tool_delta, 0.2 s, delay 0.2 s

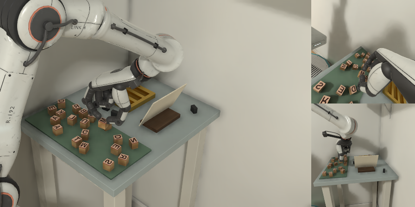R -109 706 952, -11 99 -8, -89 -7 45, 6, tips 24 47 155, 25 86 157, 9 63 90, -14 60 80, -31 59 73. Camera 769, 3 55 83, 100 -6 0

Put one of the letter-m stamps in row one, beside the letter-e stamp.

R435516482492497550494t500505498i501495498m500501500r500501500l501500500
